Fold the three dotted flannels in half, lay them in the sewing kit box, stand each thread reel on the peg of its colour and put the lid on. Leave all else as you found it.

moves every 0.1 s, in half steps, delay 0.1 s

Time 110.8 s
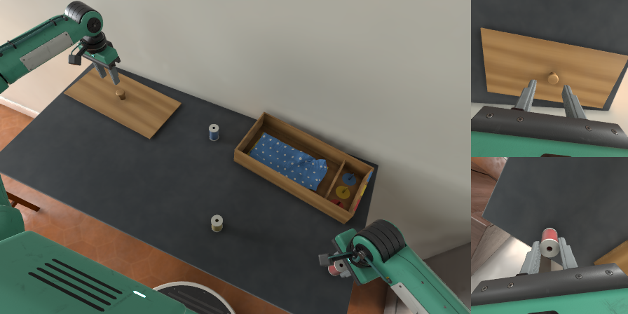C559 R579697292500600499456501590031e622636212 L405684429500600500413500549045e352631352

R523472603503466501500e501472591
R525470602502466499500
R525470602502464499500
R525472602502464499500
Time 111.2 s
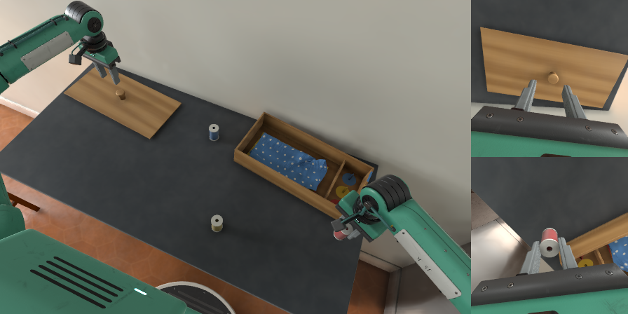C559 R584691315500600499434500575031e621631232 L405684430500600500413500549045e352631352

R525472602502466499500
R526472598504468498500e479480585
R519478577502474499500e481482564
R512484549502482499500e486494545
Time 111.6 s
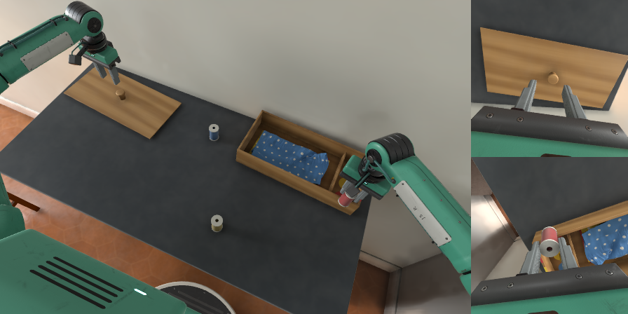C559 R589685334499600500419500559031e618629246 L405684430500600500413500549045e352631352

R507492521
R503498503502498499500
hold
hold
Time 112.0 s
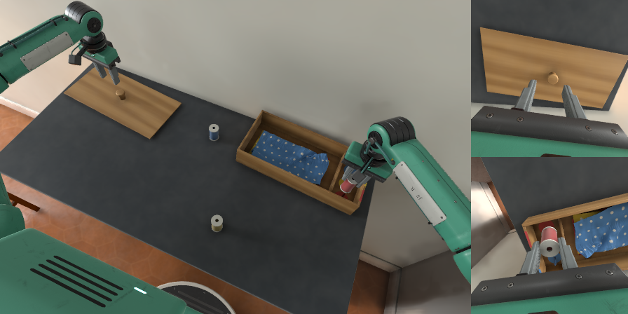C559 R591683341500600500414500552031e617628251 L405684430500600500413500549045e352631352

R506510500
R512522504
R512536504
R506544500
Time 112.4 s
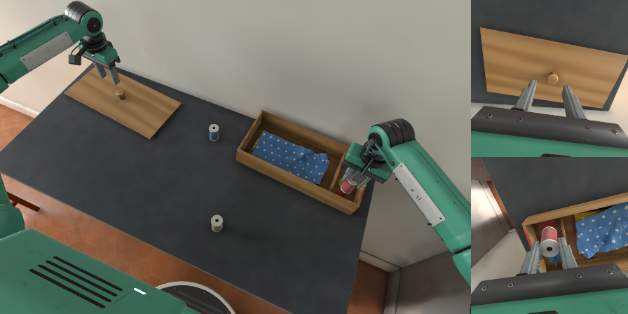C559 R593687342500600500414500552031e617630252 L405684430500600500413500549045e352631352

R501540497500500500500
R501530497
R499524498
R499532498
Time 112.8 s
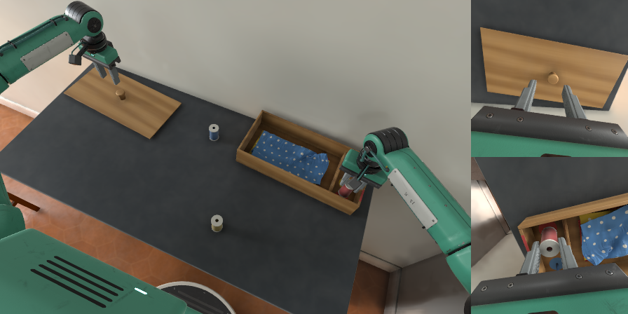C559 R593694342500600500414500552031e617632252 L405684429500600500413500549045e352631352

R501546497
R501560497
R500566496
R500560496
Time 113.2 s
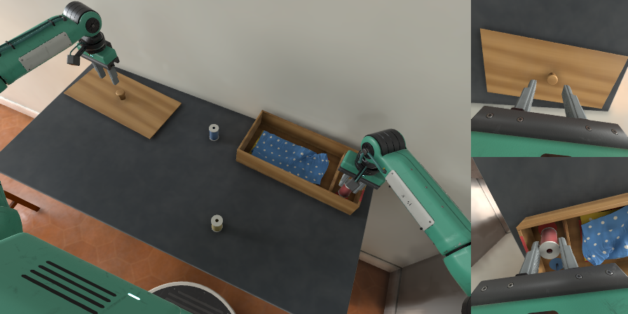C559 R593697343502600501414501552032e617635253 L404684429501600500413500549045e352631352

R499528498
hold
hold
hold
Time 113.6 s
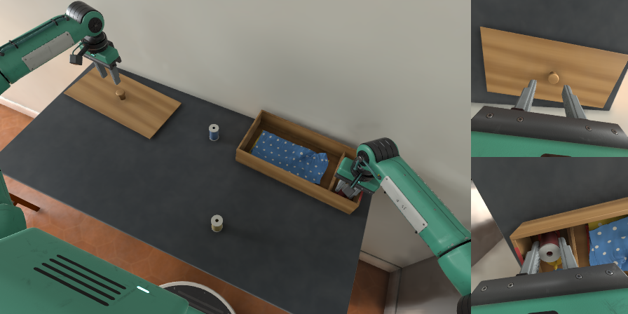C559 R593704342500600500414500552031e617636253 L405684430500600500413500549045e352631352

hold
R499502498
R499506498
R501510497
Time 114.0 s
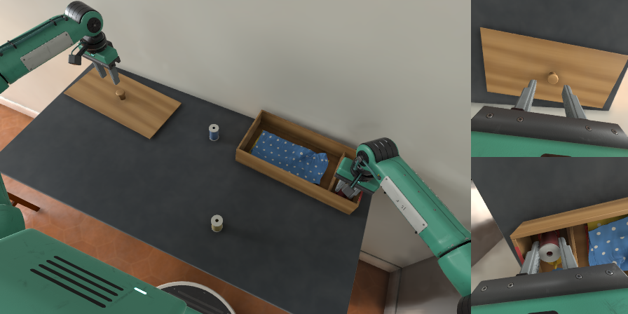C559 R593705342500600500414500552031e617637253 L405684430500600500413500549045e352631352

R501510497
hold
hold
R499498498
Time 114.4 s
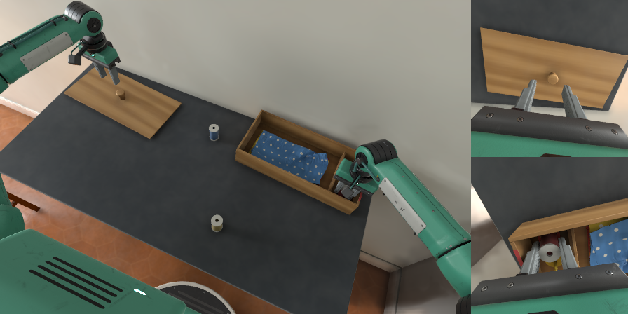C559 R593706342500600500414500552031e617637253 L405684430500600500413500549045e352631352

hold
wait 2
R501500497500500500510
R502502499
hold
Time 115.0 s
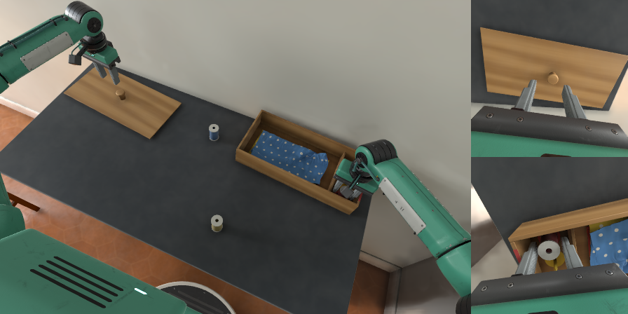C559 R593706342500600500414500552041e617637253 L405684430500600500413500549045e352631352

R499498498
R501490497
R501480497
R497458497
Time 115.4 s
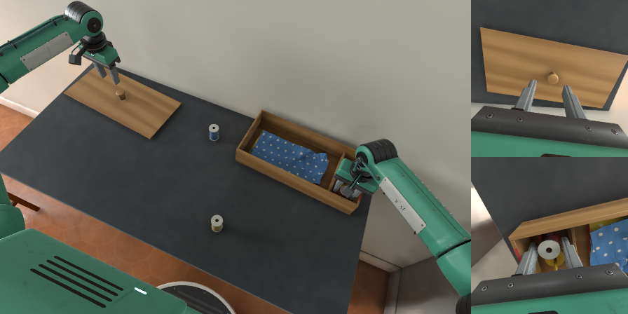C559 R594704342500600500414500552041e617637253 L405684430500600500413500549045e352631352

R487442495
R462446488
R435462479500498500500
R411478474
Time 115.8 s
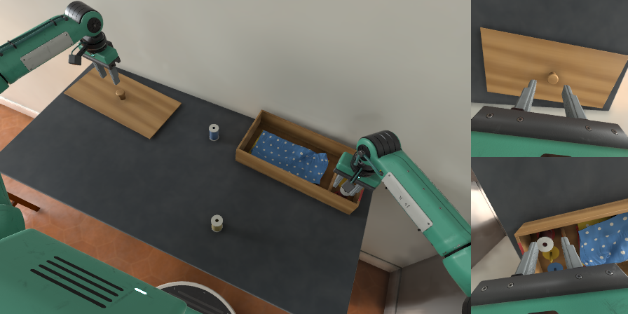C559 R585694340500600500414500551041e617633252 L405684430500600500413500549045e352631352

R399488471500498500505e491488521
R394494469e488488529
R394494469499498503500e486492534
R394492469e485492537
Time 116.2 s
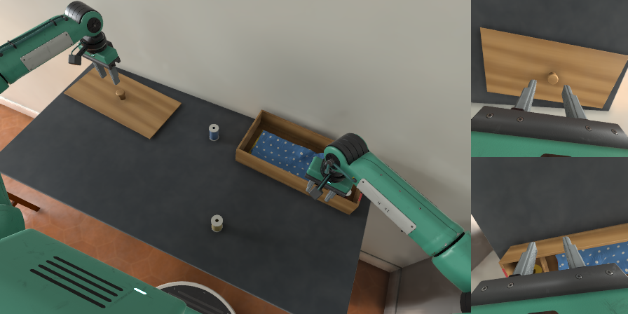C559 R563692334500600500413500550046e615630257 L405684430500600500413500549045e352631352

R396492468499498503500
R396494468500498500500
R394494469500496500500
R396494468
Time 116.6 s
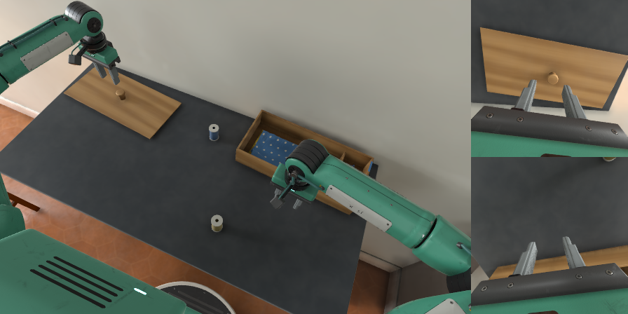C559 R539691328500600500412500548046e610628268 L405684430500600500413500549045e352631352

R396494468e460486564
R394492469499498503500e454484567
R396492468e445488571
R398494469500498500500e439492573
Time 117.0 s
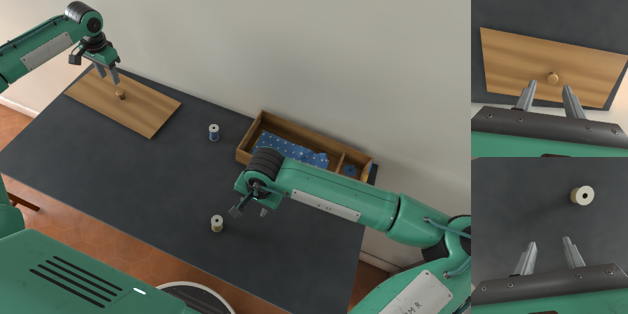C559 R516690321500600500412500547046e600625282 L405684430500600500413500549045e352631352

R403494471500498500500e438492569
R425496475e448494552
R452496483e466496532
R476496490501498502500
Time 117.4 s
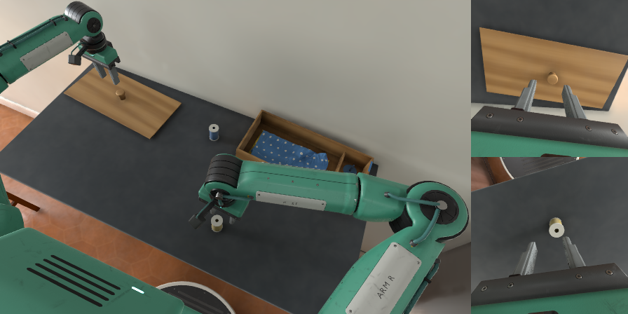C559 R499689317500600500411501547046e588623294 L405685430500600500413500549045e352631352

hold
hold
hold
R499516503
